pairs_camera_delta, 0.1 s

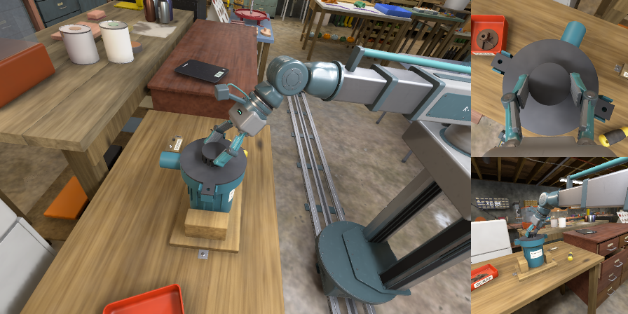R -48 -14 540, -67 68 30, -39 -66 64, 60. Base. Camera 607, 11 -72 -69

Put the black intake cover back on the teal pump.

position x=+0 y=+0 z=+0 rotation rx=+0.1 ry=+0.1 rz=-0.1 grip=+17
